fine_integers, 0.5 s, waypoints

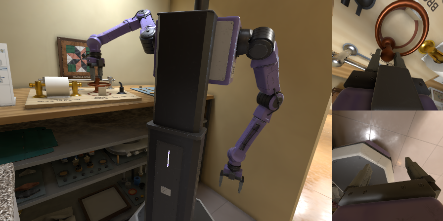R 199 -242 420, 0 0 -100, 0 -100 0, 94. L 58 619 958, 1 -2 -100, -99 10 -1, 41. Base. Camera -738 -235 1082, 88 40 -27, 43 -90 7
19867,-24165,42006,31414,4,-4,9400,5843,61933,95759,20988,-23282,246,4063,0,0,0

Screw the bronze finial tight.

19866,-24173,41996,31416,-1,-1,9400,5814,61902,95763,16759,-26569,157,63,-2,-1,2
